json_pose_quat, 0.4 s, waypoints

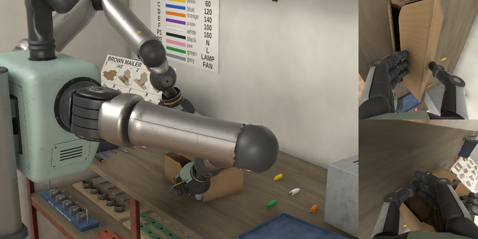R 443 -63 888, 25 72 -65, -15 69 71, 0, tips 0 -7 144, 23 2 146, 0 7 147, -23 3 146. L 516 8 1003, 43 -2 -90, 90 -7 43, 43, tips 0 32 145, 23 -29 147, 0 -29 147, -23 -29 147. Base. Camera -498 -1326 1591, 56 77 -30, 81 -59 -1
{"right": {"position": [0.443, -0.063, 0.888], "rotation": [0.143, -0.018, 0.907, 0.395], "gripper": 0.000, "thumb": [0.000, -0.007, 0.144], "index": [0.023, 0.002, 0.146], "middle": [0.000, 0.007, 0.147], "ring": [-0.023, 0.003, 0.146]}, "left": {"position": [0.516, 0.008, 1.003], "rotation": [0.159, 0.716, 0.663, 0.153], "gripper": 0.043, "thumb": [0.000, 0.032, 0.145], "index": [0.023, -0.029, 0.147], "middle": [0.000, -0.029, 0.147], "ring": [-0.023, -0.029, 0.147]}, "base": [0.000, 0.000, 0.000]}

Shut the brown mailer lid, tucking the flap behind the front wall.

{"right": {"thumb": [0.000, -0.006, 0.143], "middle": [0.000, 0.004, 0.146]}, "left": {"position": [0.508, 0.008, 0.983], "rotation": [0.217, 0.696, 0.650, 0.215], "gripper": 0.040, "thumb": [0.000, 0.029, 0.144], "index": [0.023, -0.028, 0.147], "middle": [0.000, -0.028, 0.146], "ring": [-0.023, -0.028, 0.146]}}
